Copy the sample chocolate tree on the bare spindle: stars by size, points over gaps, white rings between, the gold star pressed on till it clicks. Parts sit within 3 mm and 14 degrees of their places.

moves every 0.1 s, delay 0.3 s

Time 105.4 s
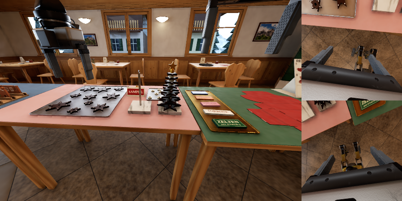C526 R543500308500600500598500480110e583479258 L437519331500600500598500480110e402483271

hold
L499500500
L495500500501499500500
L489499499502498500500
L482499498503497499500
L475499498504497498500e485507487
L469501497504496498500e482509483
L466503495505495498500e479513482
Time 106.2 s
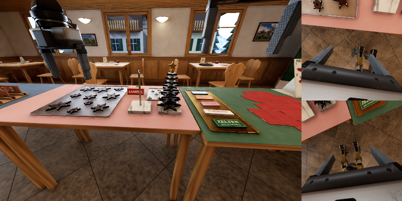C526 R543500308500600500598500480110e583479258 L434519331500600502598500481110e401484269

L463507495506495498500e476518481
L463511494506496497500e475523481
L465515495505497496500e475528482
L468519496505498496500e476533485
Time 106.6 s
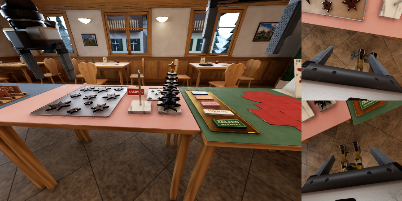C526 R543500308500600500598500480110e583479258 L421520329503600508599498488110e392488262

L474523498505500496500e478537488
L481527501506502495500e481539492
L490528504506503495500
L500528508506505496500
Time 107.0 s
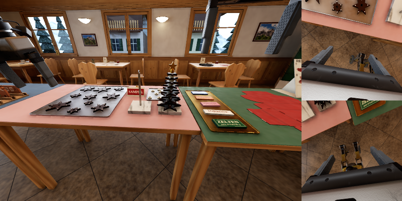C526 R543500308500600500598500480110e583479258 L406526327508598517599493492110e381501254

L509527512506508497500
L517523515507510497500e497536516
L524518517507511498500e501536519
L529513518508511499500e503532524
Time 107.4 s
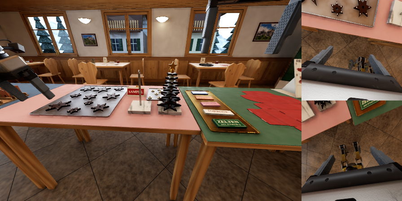C526 R543500308500600500598500480110e583479258 L401538329516595526598487486110e374520253

Re500499500 L533509518508511500500e507526524
L536503517509512500500e509520525
L536498515509512501500e511515526
L534497513508510502500e510510522
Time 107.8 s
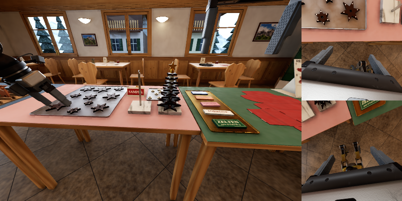C526 R543501308500600500598500480110e583479258 L411547336524591533594486469110e374536262

L530495510508509502500e509506518
L526494507507508501500e509505516
L520494505505506501500e508504514
L514496504504504501500e506501510
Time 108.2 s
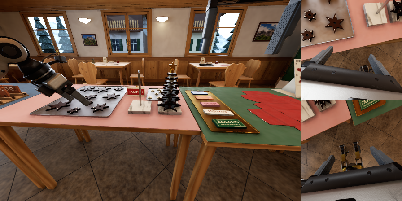C526 R543500308500600500598500480110e583479258 L428547344529587541587495450110e380543275

L508498502e503500505
L503499501501501500500
hold
hold
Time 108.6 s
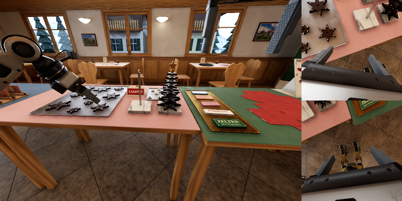C526 R543500308500600500598500480110e582479258 L436544346531584544582500443110e382543279

hold
hold
R498500500500500501500
R495500500500501504500
R492500500500501506500
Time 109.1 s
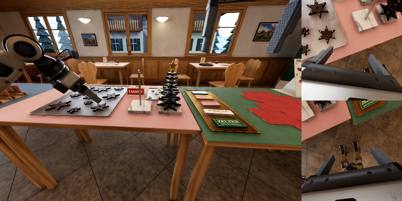C526 R543500308500600500598500480110e582479258 L436544346531584545582500442110e382543279

R489500499499501508500e503498498
R485499499499502511500e503498497
R482497499499503513500e504500497
R480495498498503515500e505501498
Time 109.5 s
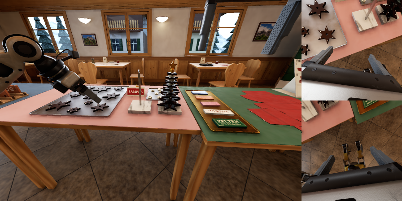C526 R539500308492600499597508479110e583479258 L436544346531584545582500443110e382543279

R477492498498504517500e506501497
R474489497497505520500e506501497
R472484497495506522500e506502496
R471479497494507524500e507502496
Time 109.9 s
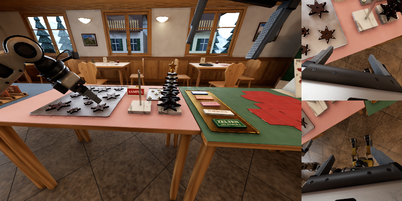C526 R531498307469595498592529473110e585480257 L436545346531584545582500443110e382543279

R472473497493509526500e509502495
R474467497490510528500e509502495
R476461499488510530500e509502495
R480455502486511532500e510503495
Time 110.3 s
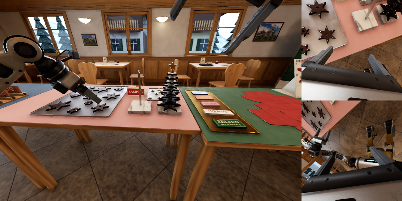C526 R519491306442581495576553462110e587480256 L436544346531584545582500443110e382543279

R485449504483512533500e510503494
R493443507480513534500e510504494
R501440511478513534500e510504494
R511439516476512535500e511504494
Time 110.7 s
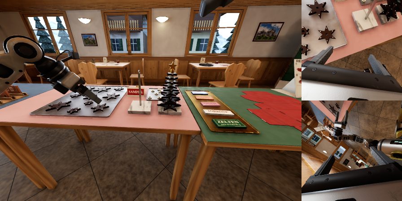C526 R509470306408539495533569436110e592481253 L436545346531584545582500443110e382543279

R521440521473511536500e511504493
R529445525469510537500e510504493
R529455525464506536500e509504494
R523468523459499534500e507503496
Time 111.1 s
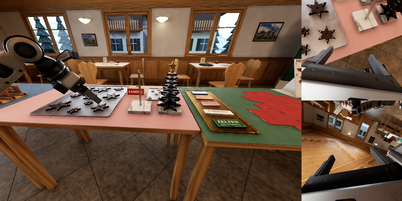C526 R512446311400495506492550414110e595482251 L436545346531584545582500443110e382543279

R516480526455495533500e503501498
R513489534452495532500e500500499
R511498541450496532500e496497501
R509508545449497532500e492495502
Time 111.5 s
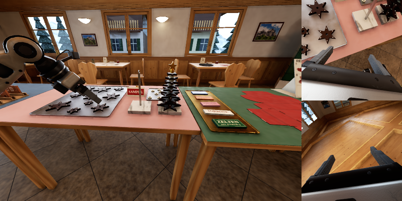C526 R523428324417453531480474405110e599483249 L436544346531584545582500443110e382543279

R506521544449497531500e491495503
R503532540449497531500e491495503
R499541534449498530500
R495549525449498528500
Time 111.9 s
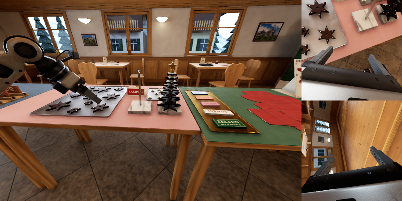C526 R527430341435453560508417444110e597482249 L436544346531584545582500443110e382543279

R491554516450499527500e492496503
R492556508452501524500e491494500
R502548499458504519500e495495496
R521537494465506512500e502497492
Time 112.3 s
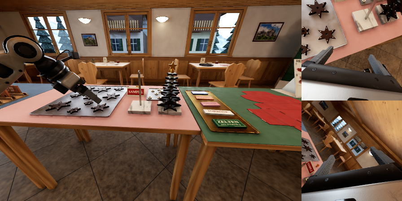C526 R525452354448491585553419525110e592480251 L436544346531584545582500443110e382543279

R536524489472506507500e507499488
R539515484477505504500e510500487
R536512481480503503500e510501487
R530510478482500504500e509501487
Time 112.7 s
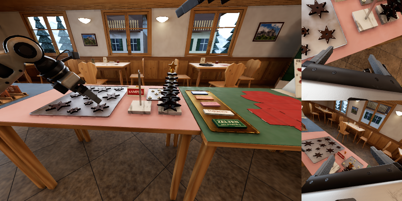C526 R533469352452528583570455555110e592478247 L436544346531584545582500443110e382543279

R525508476484498504500e508501488
R520505476486497504500e507501490
R516503476487497504500e506501491
R513502477489496504500e506502492
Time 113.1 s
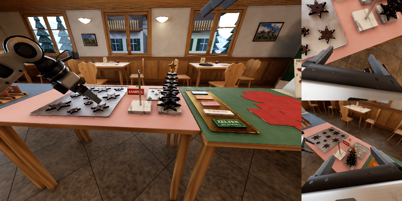C526 R545473344452545575573474563110e596479243 L436544346531584545582500443110e382543279

R510501479491496504500e505502493
R509500482493496503500e504501494
R507500485494496502500e503501495
R504500488496497502500e502501497
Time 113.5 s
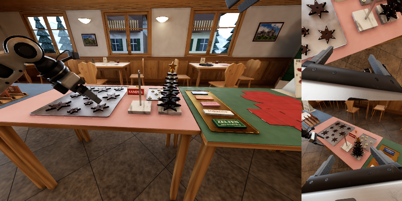C526 R553475333444555562570492571110e600480238 L436545346531584545582500443110e382543279

R503499491497498502500e502501497
R502499494
R501500498499499500500
hold
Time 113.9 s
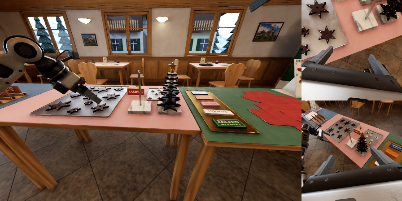C526 R555474327439557555567499574110e601480236 L436544346531584545582500443110e382543279

hold
hold
hold
B501500504
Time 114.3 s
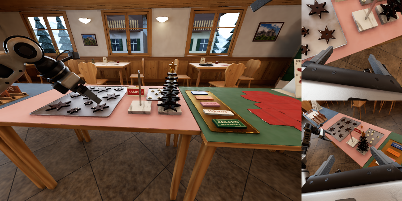C526 R555474327439558554566500575110e601480236 L436545346531584545582500443110e382543279

B504500512
B507500523
R499500501 L499500500 B510500533
B513501543
B516501551
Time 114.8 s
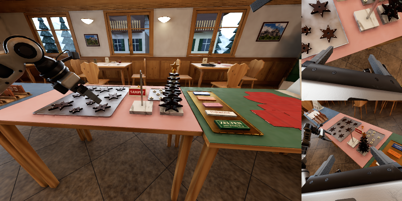C526 R555474327439558554566500575110e601480236 L436545346531584545582500443110e382543279

L499501500 B518501559
B519501565
R499500500 B521501570
B523501574
